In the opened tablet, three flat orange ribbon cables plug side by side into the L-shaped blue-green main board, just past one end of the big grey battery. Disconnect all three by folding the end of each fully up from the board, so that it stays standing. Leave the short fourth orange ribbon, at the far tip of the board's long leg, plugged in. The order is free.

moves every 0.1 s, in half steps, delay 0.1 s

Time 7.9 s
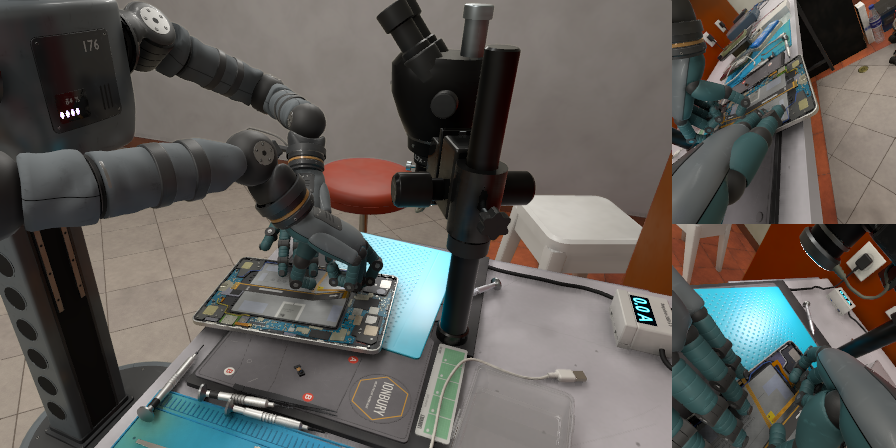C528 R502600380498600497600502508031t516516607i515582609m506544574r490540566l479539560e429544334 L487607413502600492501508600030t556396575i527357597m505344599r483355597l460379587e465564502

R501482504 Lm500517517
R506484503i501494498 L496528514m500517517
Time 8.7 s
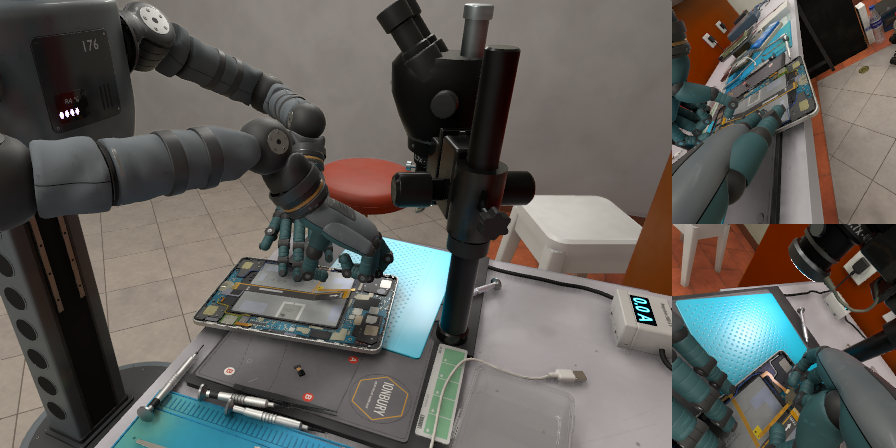C528 R506597379497600497600503509028t516516607i517574606m506544574r490540566l479539560e431542336 L487607413502600491501509600030t556396575i527358598m504345600r482356598l460378587e465564502

R492516494500500500500
R487510498 Li499504504
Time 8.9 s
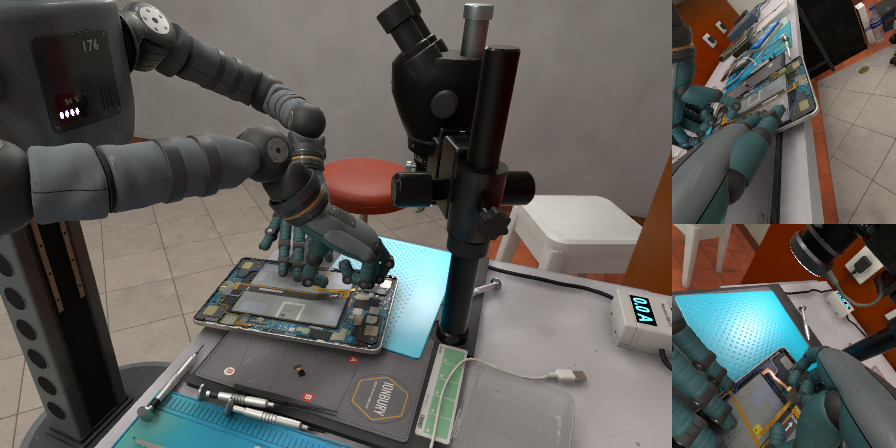C528 R506599378498600498600503509029t516516607i516577607m506544574r490540566l479539560e430543336 L487607413502600491501509600030t556396575i527358599m504345600r482356598l460378587e465564502

R484504503 Li499505505m500521519r499505505
R486496505500498500500 Li499504504
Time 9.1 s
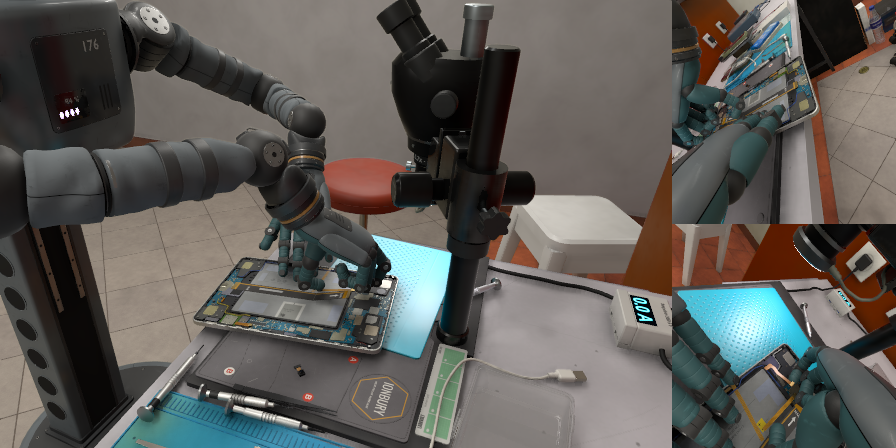C528 R505600378498600498600503509030t516516607i516578607m506544574r490540566l479539560e430544335 L487607413502600491501509600029t556396575i527358599m504345600r482356599l460378587e465564502

R493490504500494500500 Li499502502
R500484506500490500500 Lm500521519
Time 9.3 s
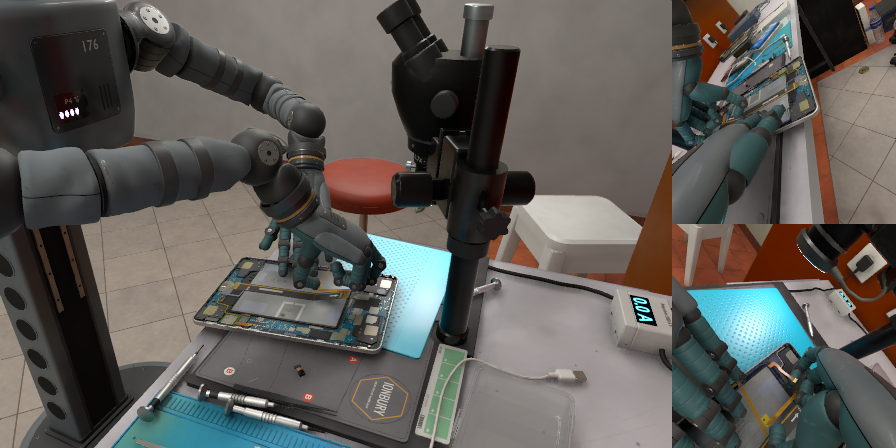C528 R503599379498600498599503511030t516516607i516578607m506544574r490540566l479539560e429544334 L487607413502600491501509600029t556396575i527358599m504346601r482356599l460378587e465564502

R502484509500488500500 Li499501501
R502484511500486500500 Lm500522519r499504504
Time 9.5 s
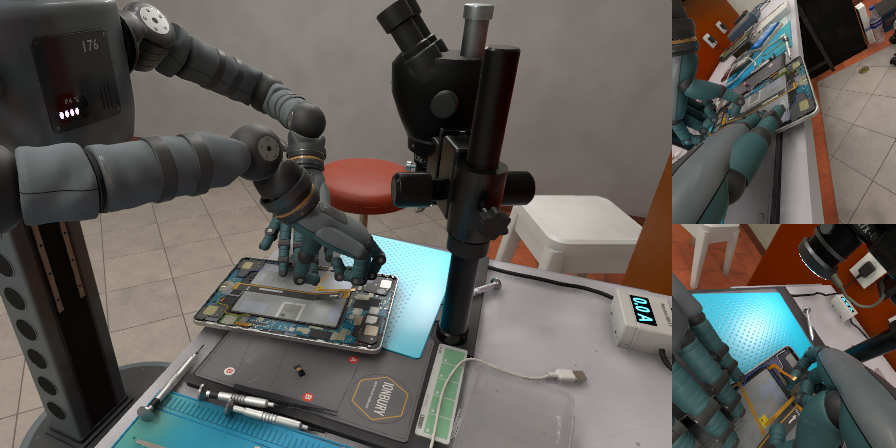C528 R504598380498600498599503515030t516516607i516578607m506544574r490540566l479539560e429543334 L487607413502600491501509600030t556396575i526358599m504345600r482356599l460378587e465564502

R502486511500486500500 Li500501500m500522520
R504488513499486501500 Lm500523520
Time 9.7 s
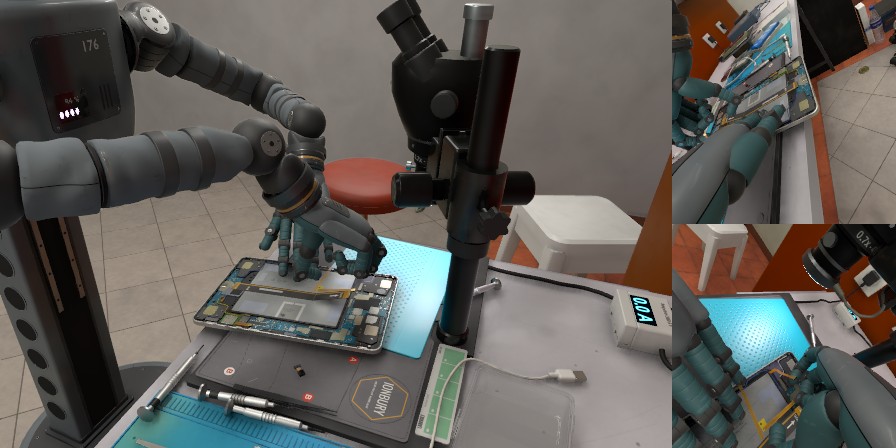C528 R504596381498600498598503520030t516516607i516578607m506544574r490540566l479539560e429542334 L487607413502600491501509600030t556396575i526358598m504345600r482356598l460378587e465564502

R504490513499486501500
R505492514499488499500 Li500502502m500524520r499504504
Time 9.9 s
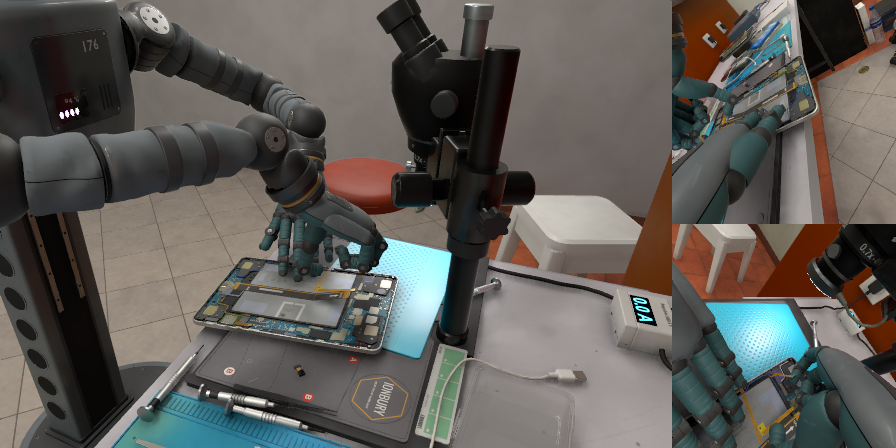C528 R505595382497600497597503525030t516516607i516578607m506544574r490540566l479539560e430541335 L487607413503600491501509600030t556396575i527358597m504345600r482356598l460378587e465564502

R506494516499488499500 Lm500524521
R505496514500488500500 Lm500525521
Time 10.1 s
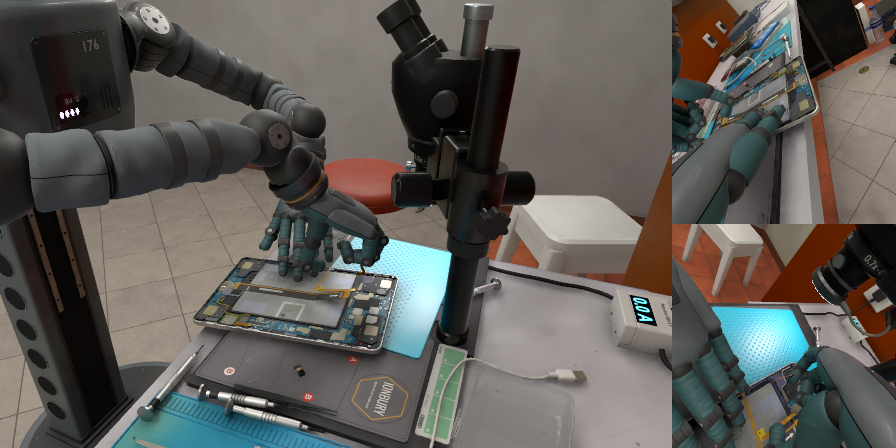C528 R505594384498600496595503530030t516516607i516578607m506544574r490540566l479539560e431541336 L487607413503600491501509600029t556396575i527358598m504345600r482356598l460378587e465564502

R501498510 Lr499503503
R501500504500498500500 Li499501502
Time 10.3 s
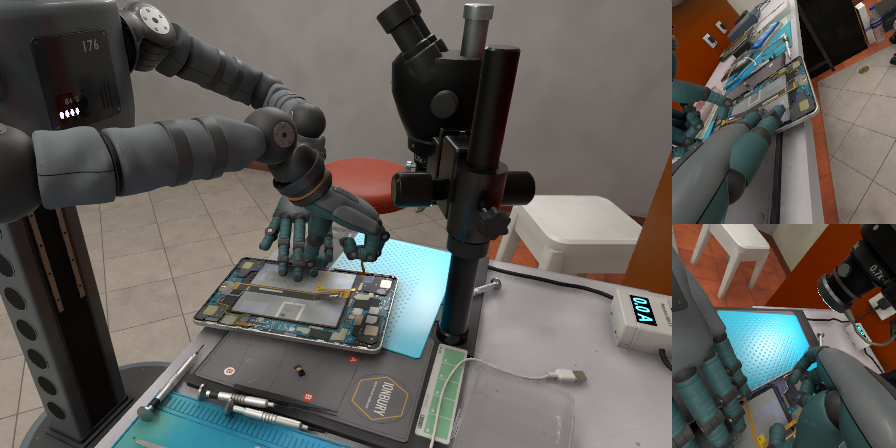C528 R506594385498600496594503533030t516516607i516578607m506544574r490540566l479539560e432541337 L487607413503600491501509600029t556396575i527358598m504345600r482356598l460378587e465564502

R504500502500498500500 Lm500525521
R509500498 Li499500501m500526521
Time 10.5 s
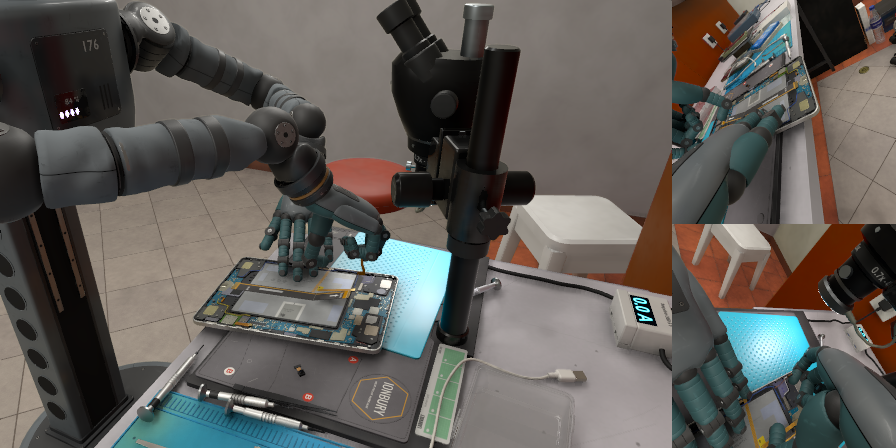C528 R506594385498600496594503534030t516516607i516578607m506544574r490540566l479539560e432541337 L487607413503600491501509600030t556396575i527358598m504345600r482356598l460378587e465564502

R513498494 Li500499499
R507500483500506500500 Lm500526522
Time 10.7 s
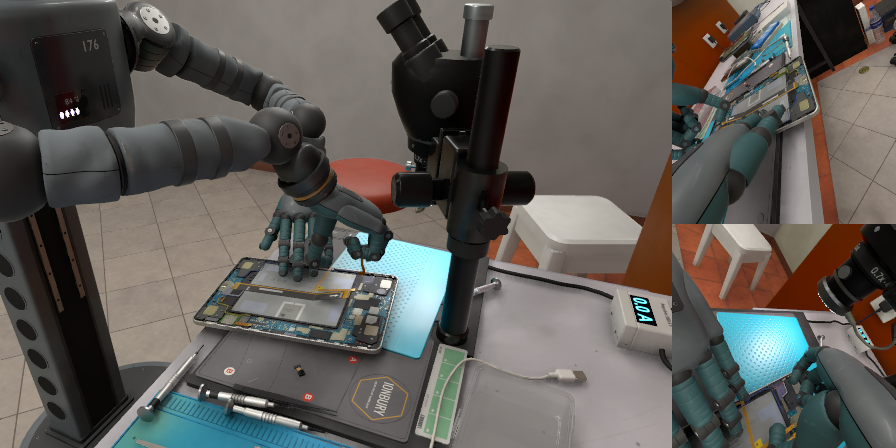C528 R507594385498600496594503534030t516516607i516578607m506544574r490540566l479539560e433541337 L487607413502600491501509600030t556396575i526357598m504346600r482356598l460378586e465564502

R494502473500514500500 Li500499499r500502502
R483508464501522499500 Lm499527522
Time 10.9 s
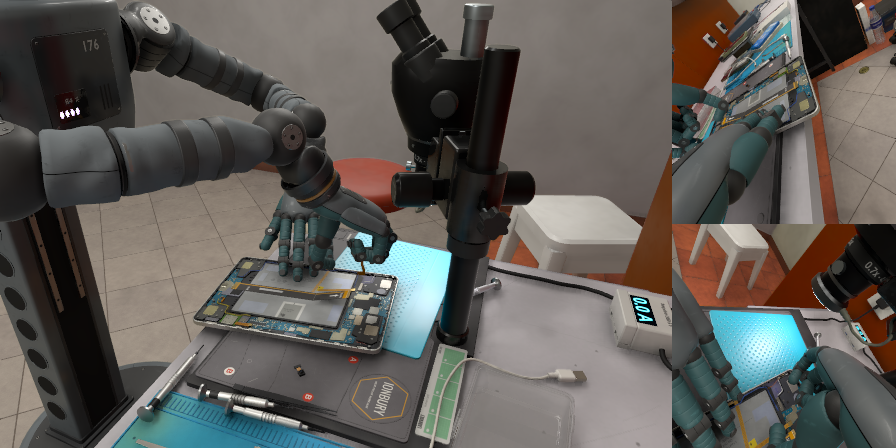C528 R508594383498600496595503531030t516516607i516578607m506544574r490540566l479539560e433541338 L487607413502600491501509600030t556396575i526357597m505345600r482356598l460378586e465564502

R479512459501526499500
R482520465500524500500 Lm499528523
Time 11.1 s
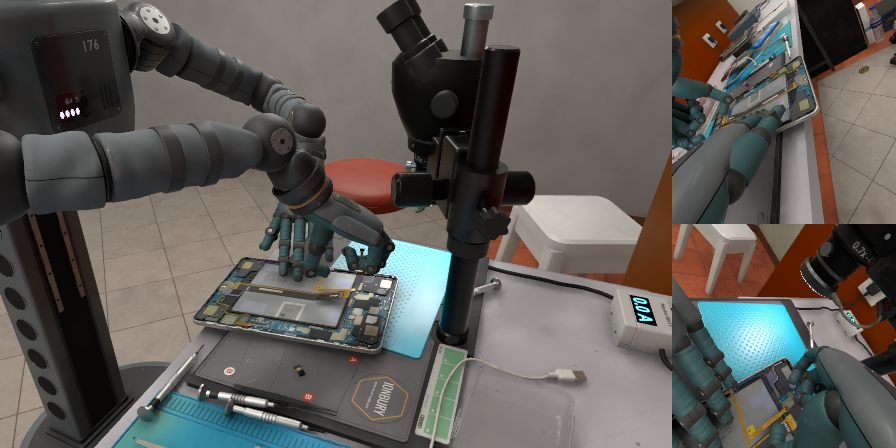C528 R506595379498600497597503523030t516516607i516578607m506544574r490540566l479539560e431541335 L487607413502600491501509600031t556396575i526356597m505345600r483356598l460378586e465564502

R489528475500522500500
R495526488500516500500 Lm500529523
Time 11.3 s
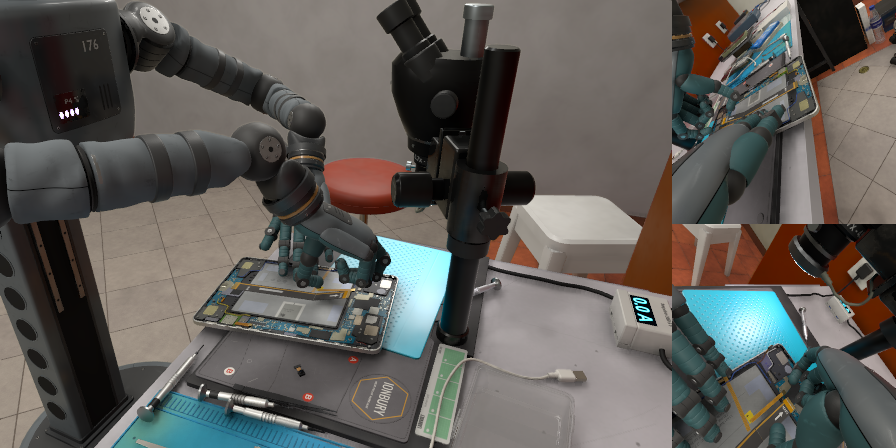C528 R504597375498600497599503514030t516516607i516578607m506544574r490540566l479539560e428542333 L487607413503600491501509600030t556396575i526356597m504345600r482356598l460378586e465564502

R499516496
R499508499
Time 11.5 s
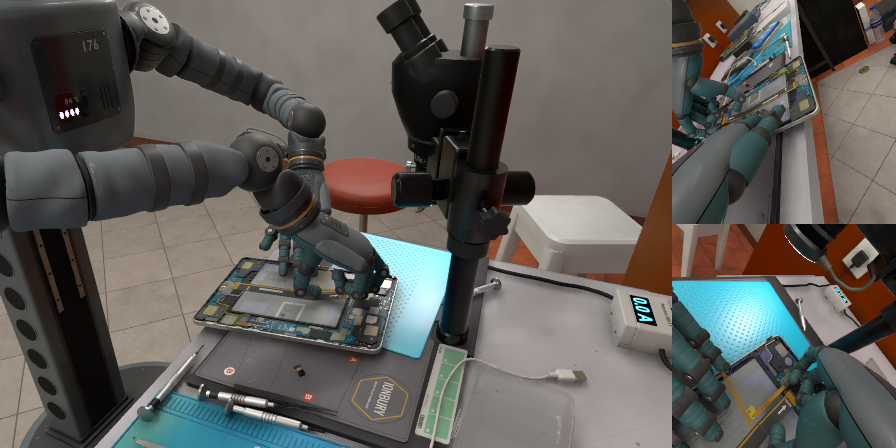C528 R504600374498600498600503509030t516516607i516578607m506544574r490540566l479539560e428543333 L487607413502600491501509600030t556396575i526356597m505345600r483356598l460378586e465564502

Li500500499m499529523r499502503
hold
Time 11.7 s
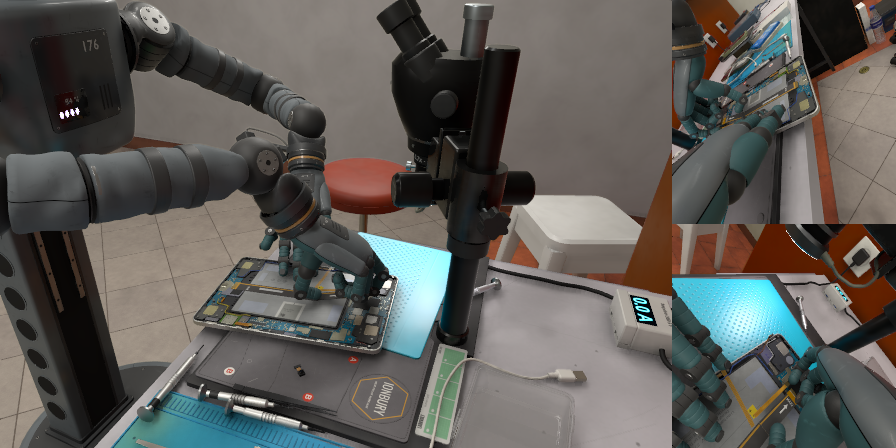C528 R504601374498600497600503509030t516516607i516578607m506544574r490540566l479539560e428544333 L487607413502600491501509600030t556396575i526356597m505345600r483356598l460378586e465564502

Li501500500
Lr499502502
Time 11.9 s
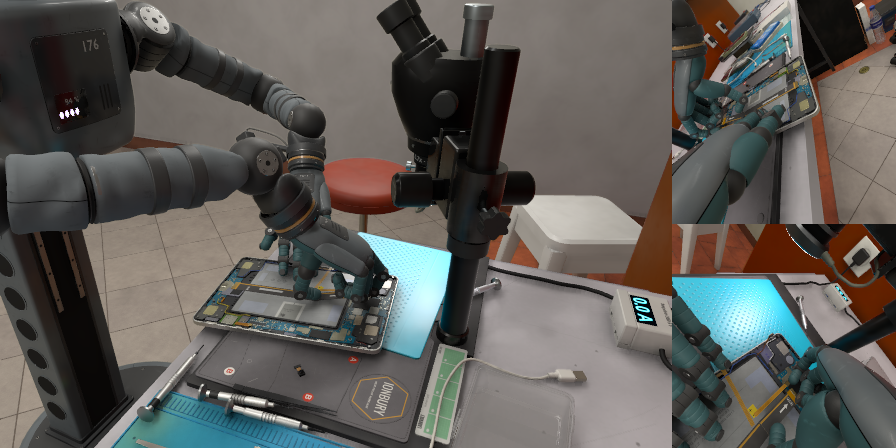C528 R504601374498600497600503509030t516516607i516578607m506544574r490540566l479539560e427544333 L487607413502600491501509600030t556396575i526356596m505345600r482355598l460378586e465564502

hold
Li500501500
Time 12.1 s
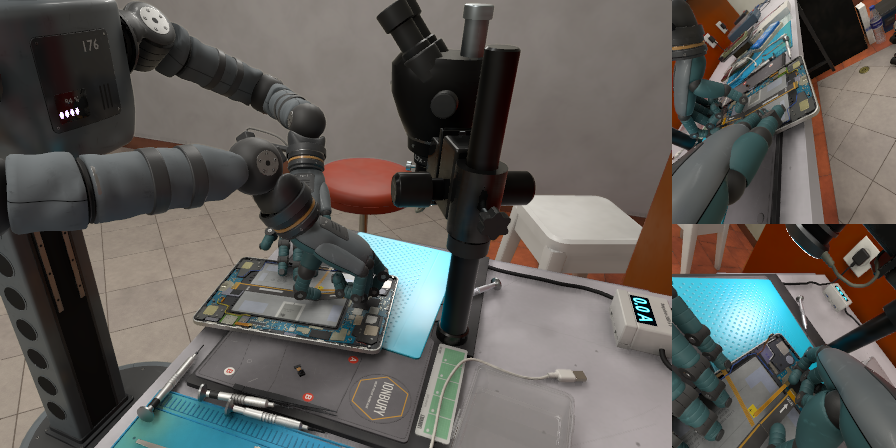C528 R504601374498600497600503509030t516516607i516578607m506544574r490540566l479539560e427544333 L487607413503600491501509600030t556396575i527356597m505345600r482356598l460377586e465564502

R501500501
hold
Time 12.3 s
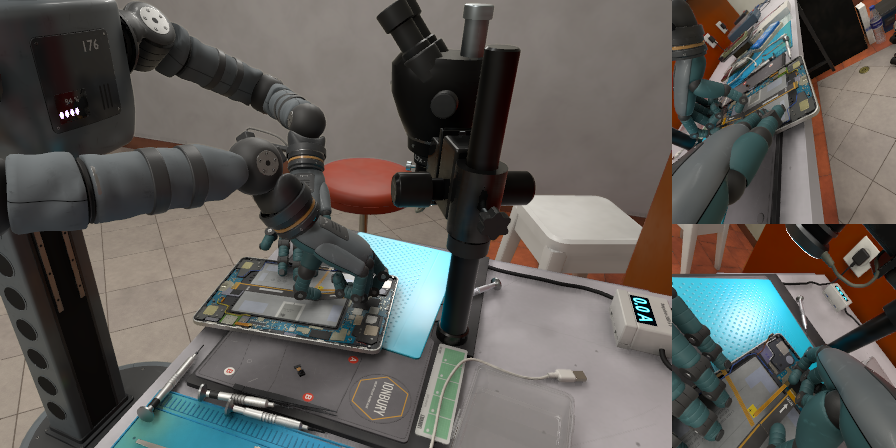C528 R504601374498600497600503509030t516516607i516578607m506544574r490540566l479539560e427544333 L487607413503600491501509600030t556396575i527357597m504345600r482356598l460377586e465564502

Lr499501501l500499498
R499500501 Lm499530523
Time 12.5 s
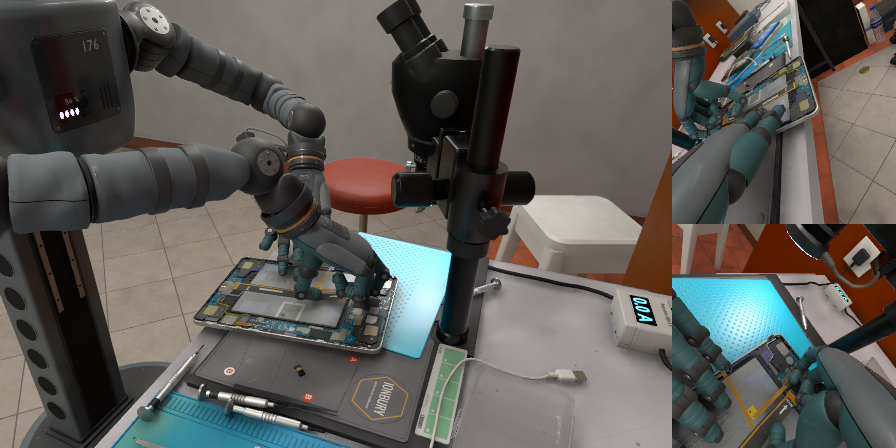C528 R504601374498600497600503509030t516516607i516578607m506544574r490540566l479539560e428544333 L487607413503600491501509600030t556396575i527357597m504345600r482356598l460377586e465564502

hold
hold
R494500503 Lm499529523r500501501l499498498
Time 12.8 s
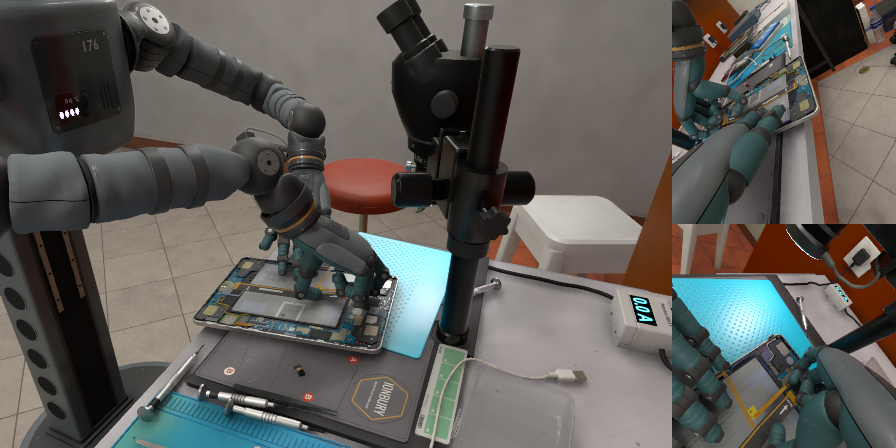C528 R504601374498600497600503509030t516516607i516578607m506544574r490540566l479539560e428544333 L487607413503600491501509600030t556396575i527357596m504346601r482356598l461378587e465564502

R490500504
R490498504 Ll500498497
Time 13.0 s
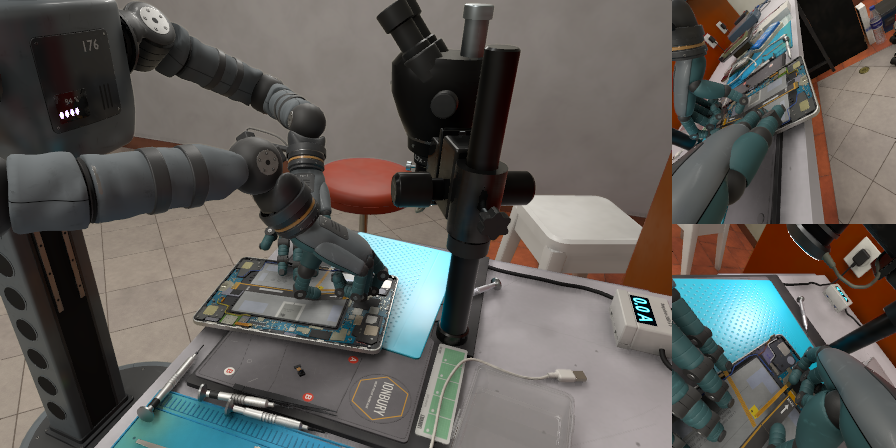C528 R504601375498600498600503509030t516516607i516578607m506544574r490540566l479539560e428544333 L487607413502600491501509600030t556396575i527357596m504346601r482356598l460378586e465564502

R491496502 Ll500498498
R493492501 Ll500500499
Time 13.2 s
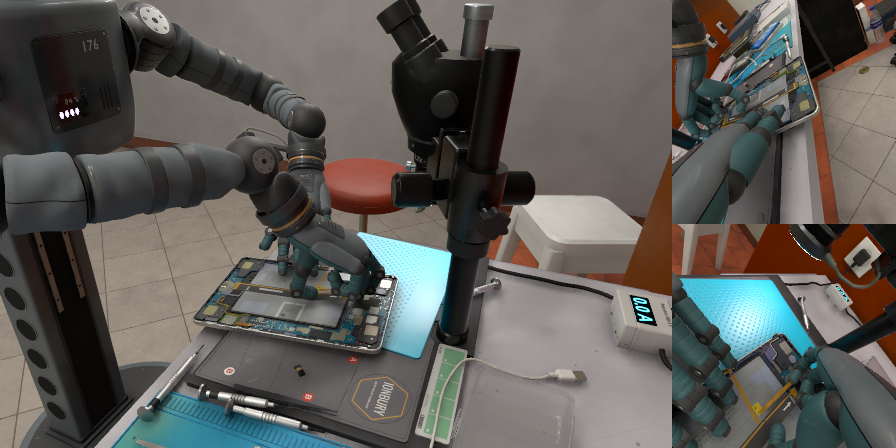C528 R503601375498600498600503509030t516516607i516578607m506544574r490540566l479539560e427544332 L487607413502600491501509600030t556396575i527357596m504346601r482356598l460377585e465564502

R494486503 Ll500501501
R493480504
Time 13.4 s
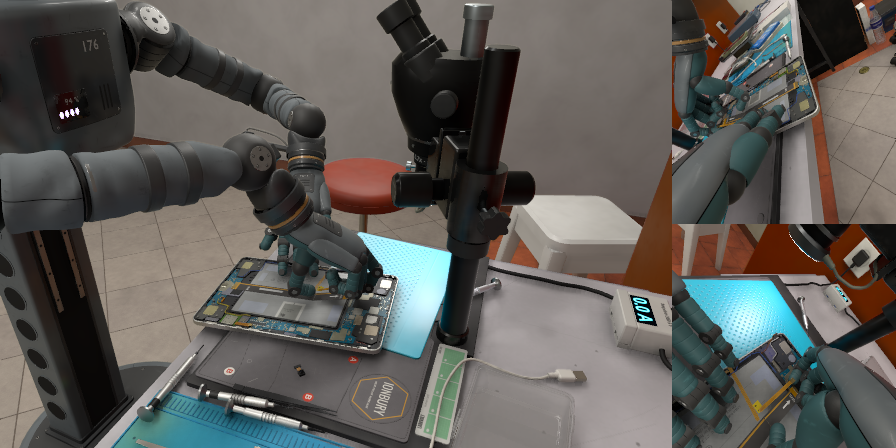C528 R502600375498600497600503509030t516516607i516578607m506544574r490540566l479539560e427544332 L487607413502600491501509600030t556396575i527357596m504346601r482356598l460377584e465564502

R489478502
R484480503 Lr500501500
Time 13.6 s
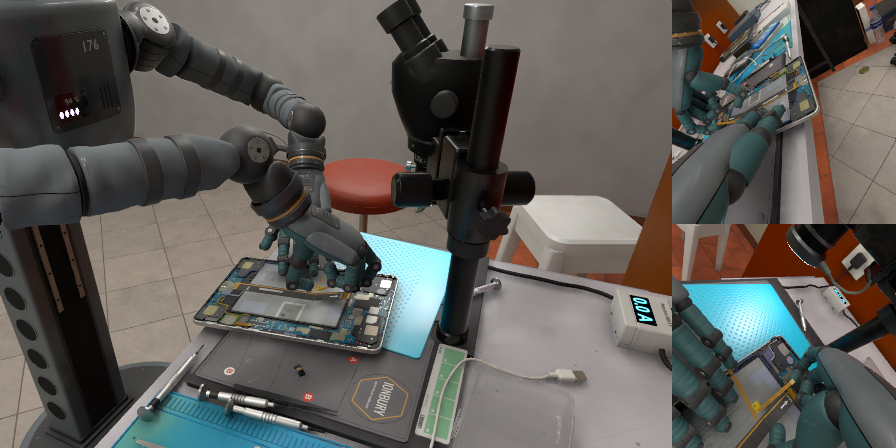C528 R501597375498600497600502509030t516516607i516578607m506544574r490540566l479539560e427543331 L487607413502600491501509600030t556396575i527357596m504346601r482355598l460377585e465564502

R483482505
R481482506
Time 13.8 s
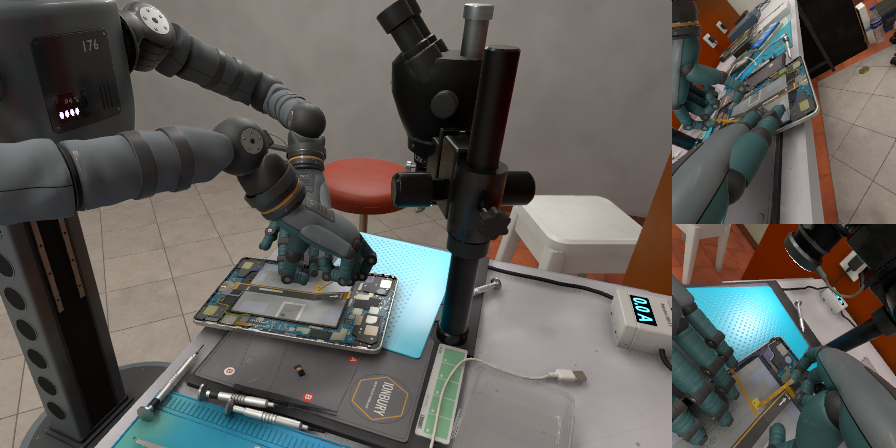C528 R500595376498600497600502509030t516516607i516578607m506544574r490540566l479539560e426541331 L487607413502600491501509600030t556396575i527357596m504346601r482356597l460377585e465564502

R480484505 Lr500502502
R478486506 Lr500501502
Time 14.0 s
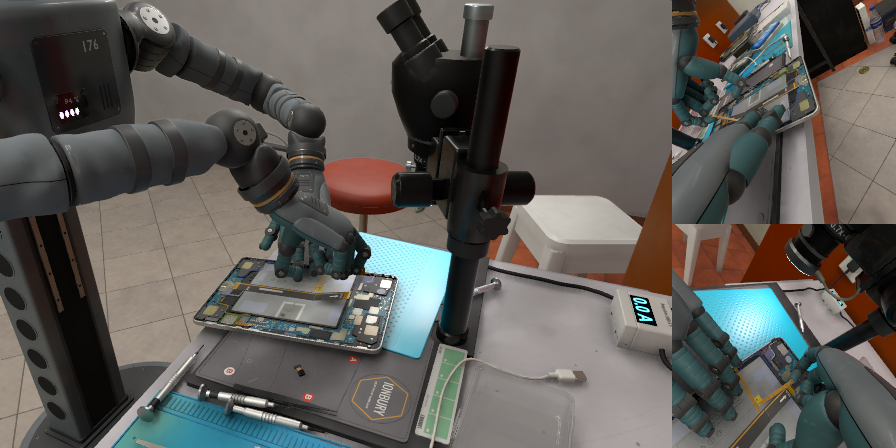C528 R498593376498600497600502509030t516516607i516578607m506544574r490540566l479539560e425541330 L487607413502600491501509600030t556396575i527357596m504346601r482356597l460377585e465564502

R477490507
R477492507 Lr501501502
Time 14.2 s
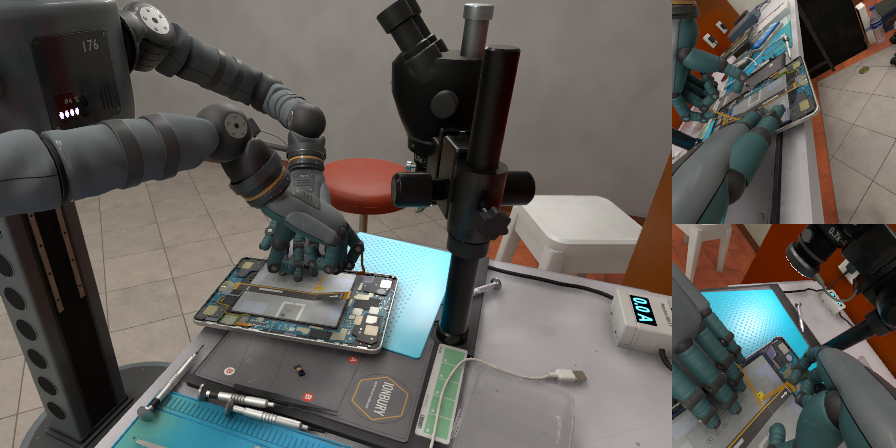C528 R495592377498600497600502509030t516516607i516578607m506544574r490540566l479539560e424540329 L487607413502600491501509600030t556396575i527357596m504346601r482356598l460377585e465564502

R476496506 Lr501500501
R474498507
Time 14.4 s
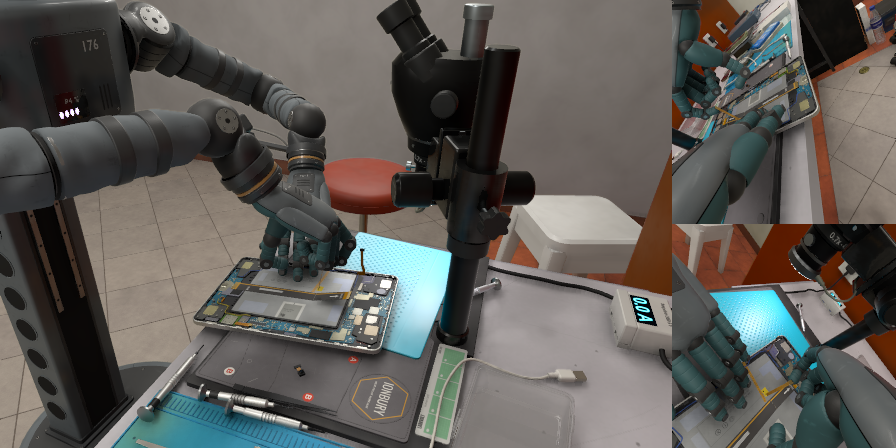C528 R493591378498600497600502509030t516516607i516578607m506544574r490540566l479539560e423539328 L487607413502600491501509600030t556396575i527357596m505346601r482356598l460377585e465564502

R474502507 Lm499528523
R480502505
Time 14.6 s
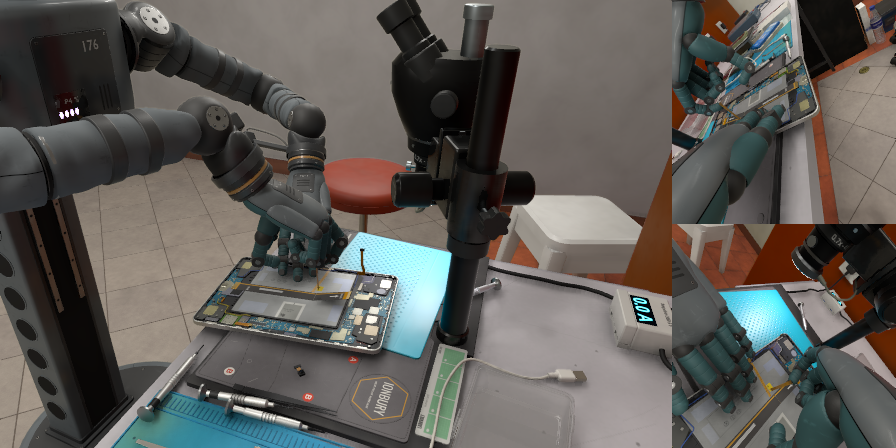C528 R490591378498600498600502509030t516516607i516578607m506544574r490540566l479539560e422539327 L487607413502600491501509600030t556396575i527357596m505346601r483355598l460377585e465564502

R486502505 Lr500502502
hold
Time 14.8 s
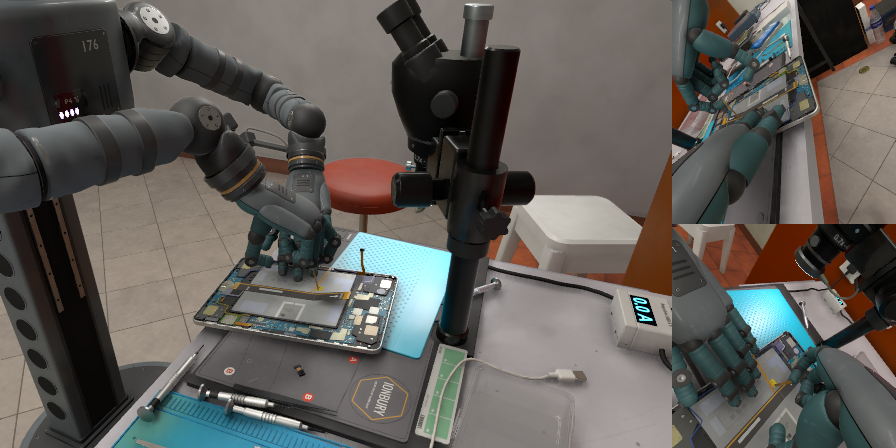C528 R488591379498600497600502509030t516516607i516579607m506544574r490540566l479539560e421540326 L487607413502600491501509600030t556396575i527357596m505345600r483355597l460377585e465564502

Lm498529523
R504500499 Lr499500499
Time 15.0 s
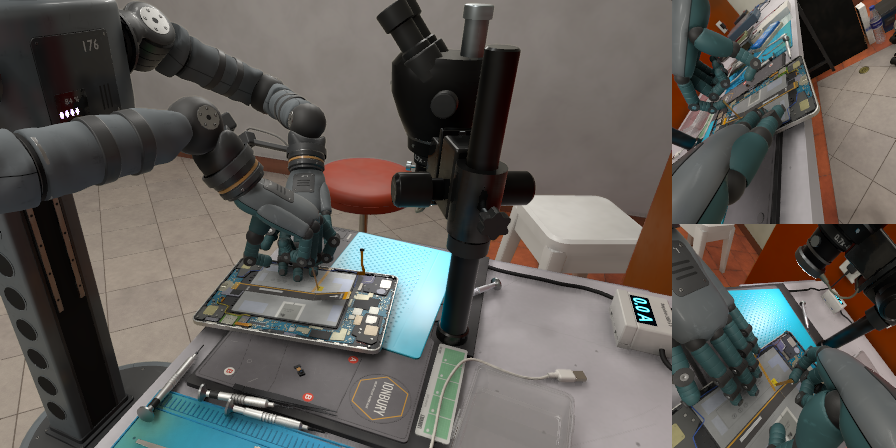C528 R488591379498600497600502509031t516516607i516580608m506544574r490540566l479539560e421540326 L487607413502600491501509600030t556396575i527357596m505345600r483355598l460377585e465564502

R517500495 Lm498530523r499500500
R530502486i500498500 Lr499501500
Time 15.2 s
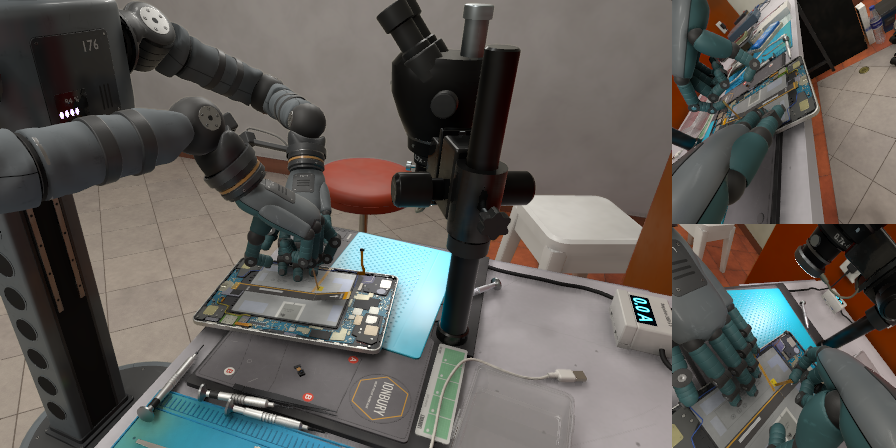C528 R489591379497600498600503509030t516516607i516579607m506544574r490540566l479539560e421540326 L487607413502600491501509600030t556396575i527357596m504345600r482355597l460377585e465564502

R542504478 Lr500501501
R548514473
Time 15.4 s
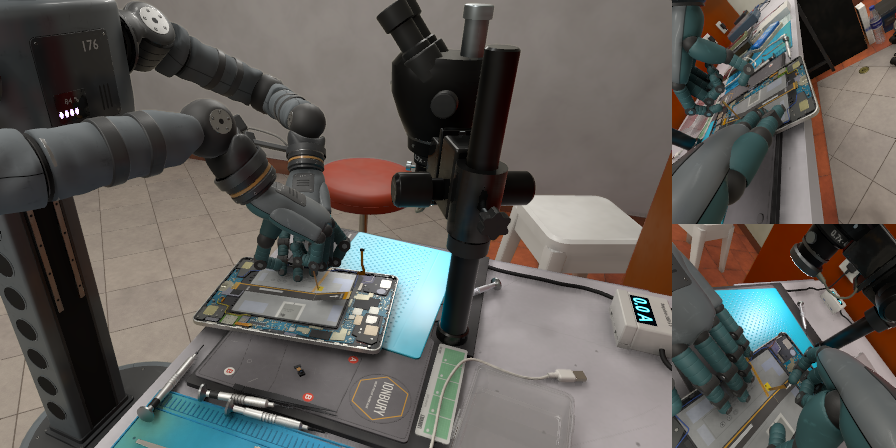C528 R493592377497600497600503509030t516516607i516578607m506544574r490540566l479539560e422540327 L487607413502600491501509600030t556396575i527357596m504346601r482355597l460377585e465564502

R548524473i500501500 Lr500501501
R535534479 Lm499529523
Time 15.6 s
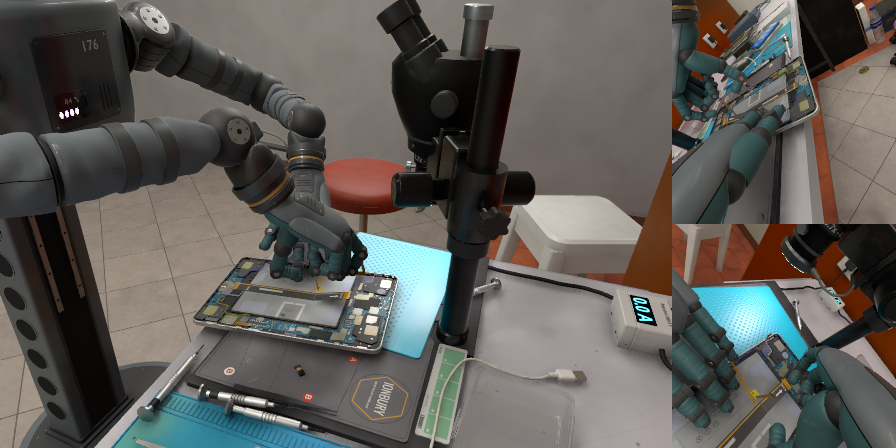C528 R498594374497600498600503509029t516516607i516578607m506544574r490540566l479539560e423540328 L487607413502600491501509600030t556396575i527357596m504346601r482355597l460377585e465564502

R522536488
R509528495 Lr501501502
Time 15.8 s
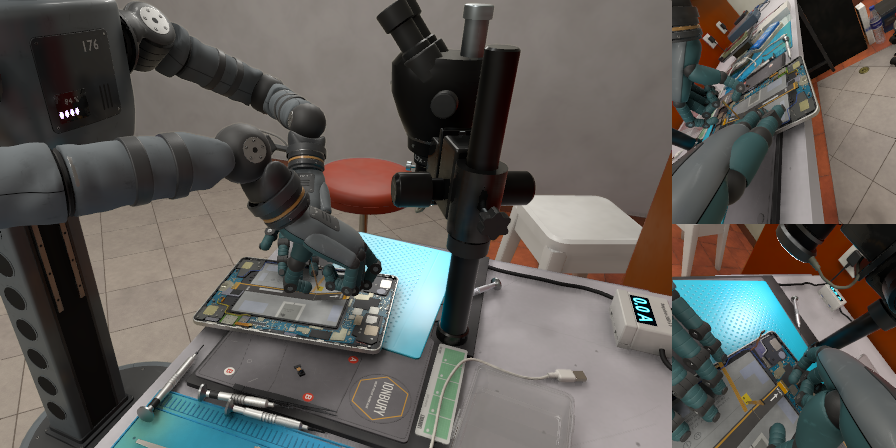C528 R502598372497600498600503509030t516516607i516578607m506544574r490540566l479539560e425542330 L487607413502600491501509600030t556396575i527357596m504346601r482356597l460377585e465564502

R501514499
R499506501 Lr500501501
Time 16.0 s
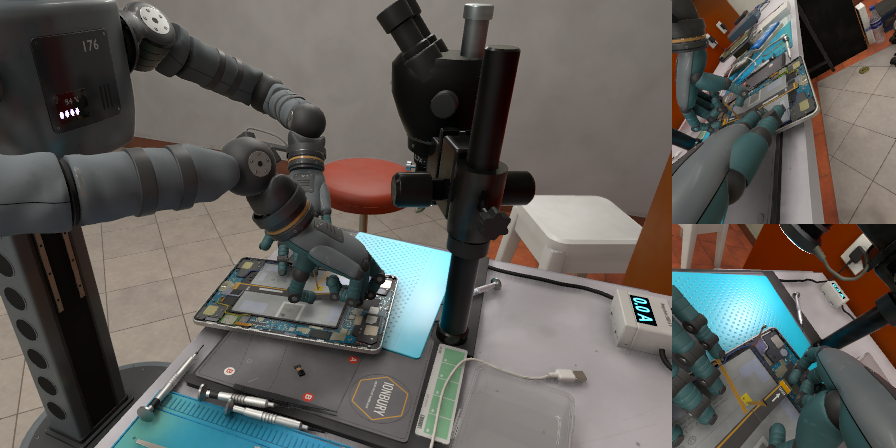C528 R503600371497600498600503509030t516516607i516579607m506544574r490540566l479539560e425543331 L487607413502600491501509600030t556396575i527357596m504346601r482355598l460377585e465564502

Lr500500501
Lm499528523
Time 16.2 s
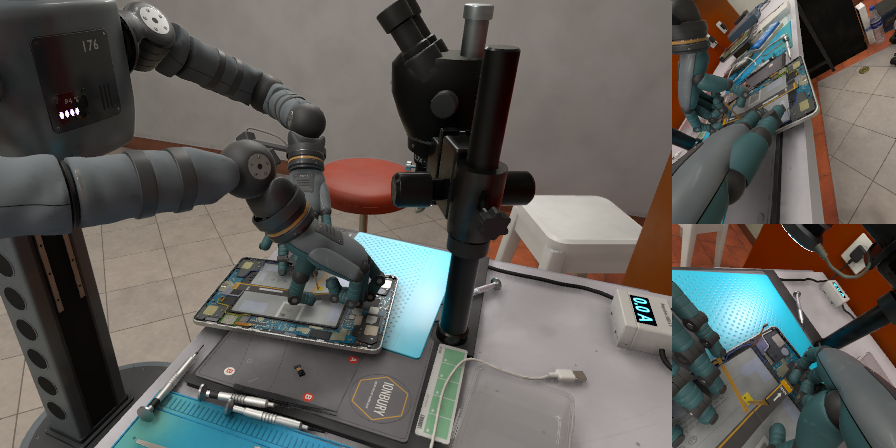C528 R502601371497600497600503509030t516516607i516579607m506544574r490540566l479539560e425544331 L487607413502600491501509600030t556396575i527357596m504346601r482355598l460377585e465564502

hold
R497500500
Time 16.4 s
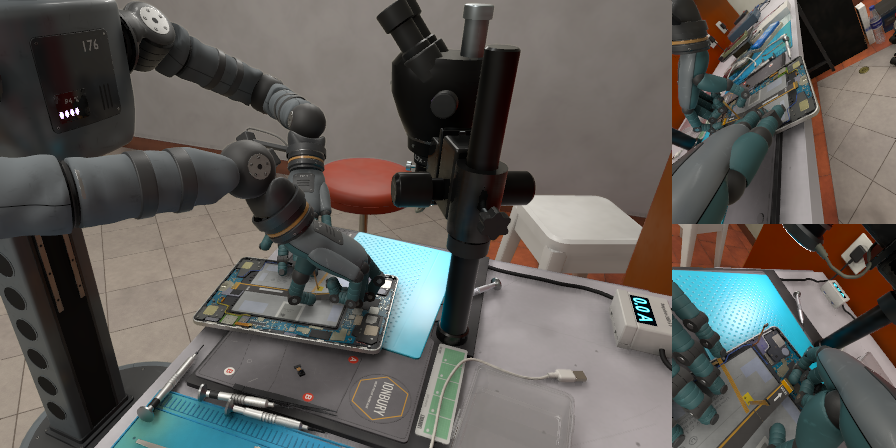C528 R502601371498600497600503509030t516516607i516579607m506544574r490540566l479539560e425544331 L487607413502600491501509600030t556396575i527357596m504345600r482355597l460377585e465564502

R494500500 Lr500502502
R491500502 Lr500503503
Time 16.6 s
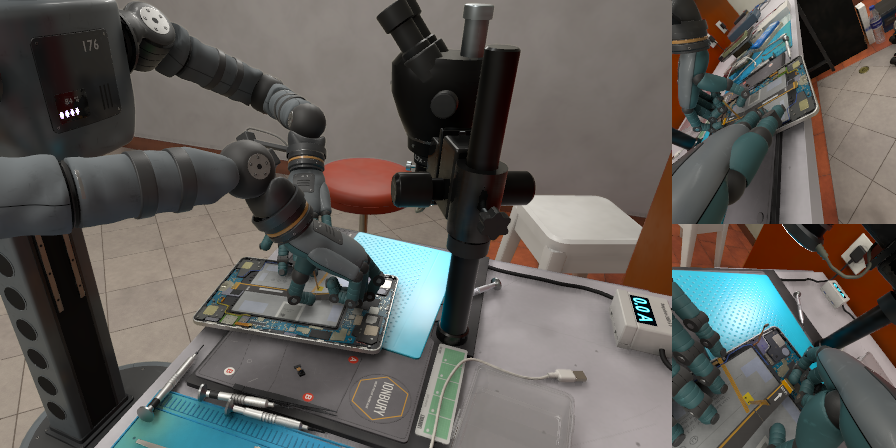C528 R502601371498600497600503509030t516516607i516579607m506544574r490540566l479539560e425544331 L487607413502600491501509600030t556396575i527357596m504345600r482355597l460377585e465564502

R491500502 Lm499530524r500502502
R493498501 Lr500500499
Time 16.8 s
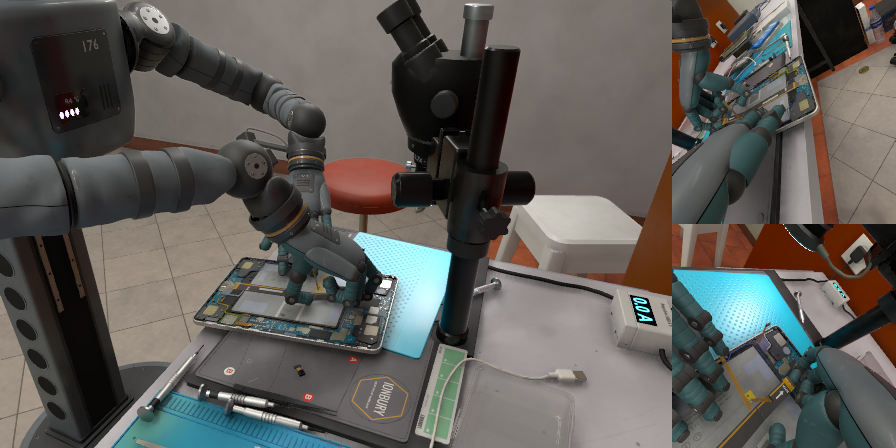C528 R501601372498600497600502509030t516516607i516579607m506544574r490540566l479539560e425544330 L487607413502600491501509600030t556396575i527357596m504345600r482355598l460377585e465564502

R493492501 Lr500501500
R493486501
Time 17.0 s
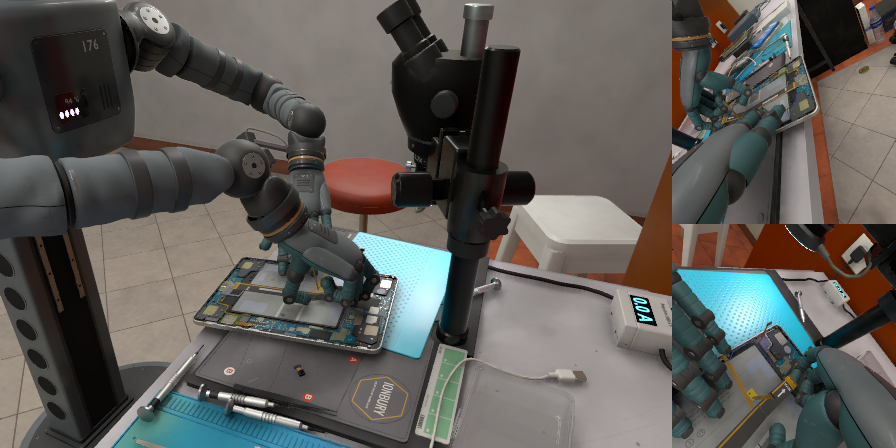C528 R501600372498600497600503509030t516516607i516579607m506544574r490540566l479539560e424544330 L487607413502600491501509600030t556396575i527357596m504345600r482355597l460377585e465564502

R490480504 Lr500502502
R487478504 Lm499530524r500500501
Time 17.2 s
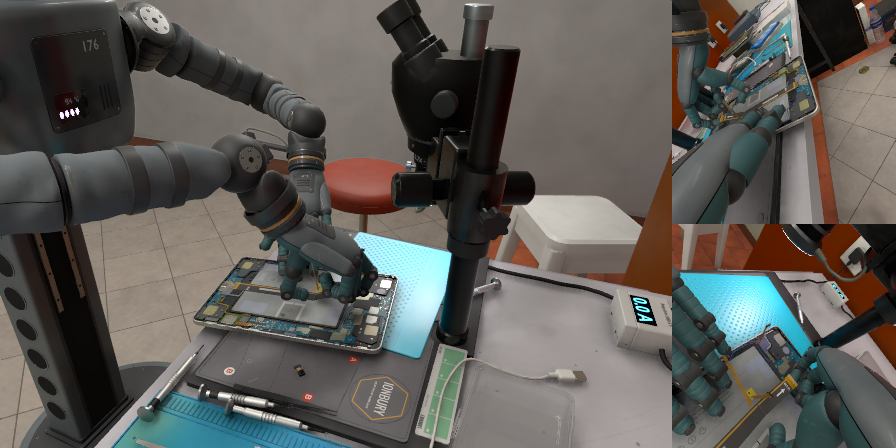C528 R500599372498600497600503509030t516516607i516579607m506544574r490540566l479539560e424543329 L487607413502600491501509600030t556396575i527357596m504345600r482355597l460377585e465564502

R483478505
R480480505 Lr500501501
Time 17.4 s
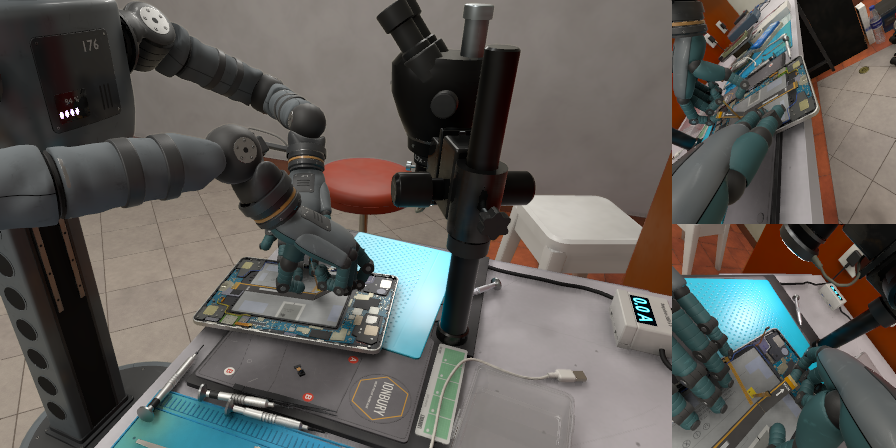C528 R498596372498600497600503509030t516516607i516579607m506544574r490540566l479539560e423542329 L487607413502600491501509600030t556396575i527357596m504345600r482355597l460377585e465564502

R478482506
R476486506
